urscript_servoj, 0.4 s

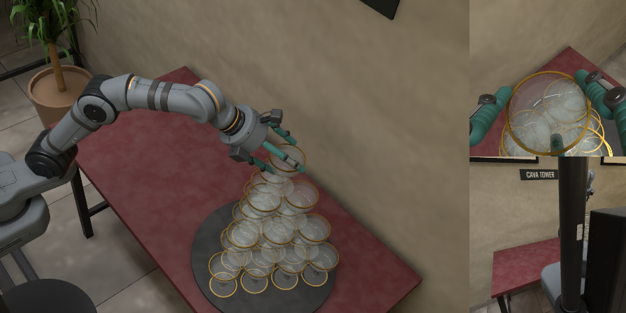R joints 8 45 28 56 2 62 106, 630 -455 461, 61 -39 -69, -17 -91 37, 86. Torso joints 712. Base. Camera -77 -962 1416, 48 46 -75, 76 -65 8
servoj([0.1423, 0.7902, 0.4887, 0.9846, 0.0373, 1.0748, 1.8578])
rq_move(83)
set_torso([0.712])
set_base([0.000, 0.000, 0.0000])

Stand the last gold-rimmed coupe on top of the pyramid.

servoj([0.1472, 0.7854, 0.4860, 0.9821, 0.0284, 1.0897, 1.8581])
rq_move(63)
